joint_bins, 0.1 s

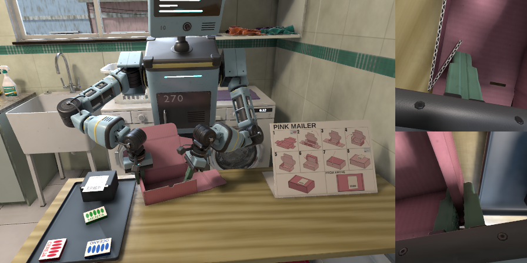R joints 88 44 -93 110 75 -83 50, 394 -202 822, -14 -3 -99, 28 -96 -1, 9. L joints 51 13 -49 105 41 -92 -15, 428 -5 835, 11 -37 -92, -96 -28 0, 0. Torso joints 460. Base. Camera 1301 -10 1440, -91 6 -40, 7 100 -2

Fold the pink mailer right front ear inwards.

128 128 128 128 128 128 128 12 129 127 128 125 128 129 127 3 128 128 128 128
